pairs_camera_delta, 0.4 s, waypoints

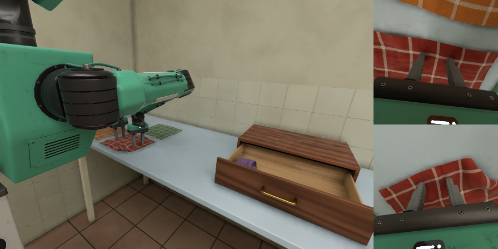R -289 113 1040, -7 96 28, -74 14 -65, 40. L -437 76 1146, -1 94 34, 58 -27 77, 41. Base. Camera 462, 4 -95 -31

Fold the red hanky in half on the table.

R: position x=-1 y=+18 z=+4 rotation rx=+1.8 ry=-1.3 rz=-2.0 grip=-17 | L: position x=+1 y=+15 z=+7 rotation rx=-1.6 ry=-2.4 rz=+0.3 grip=-18 | base forward=+0 left=+0 turn_left=+0.1
